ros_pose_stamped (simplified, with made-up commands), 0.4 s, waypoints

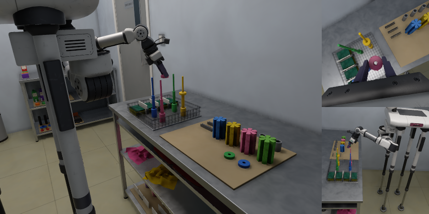R 626 169 265, 44 -11 -89, -26 -97 -1, 38. Base. Camera 66 -739 471, 47 81 -33, 85 -52 -5
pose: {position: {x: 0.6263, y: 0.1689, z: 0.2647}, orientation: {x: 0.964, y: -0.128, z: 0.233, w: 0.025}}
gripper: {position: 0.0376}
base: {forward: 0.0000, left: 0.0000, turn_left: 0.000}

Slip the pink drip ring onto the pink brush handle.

pose: {position: {x: 0.6055, y: 0.1763, z: 0.2573}, orientation: {x: 0.964, y: -0.128, z: 0.229, w: 0.030}}
gripper: {position: 0.0266}
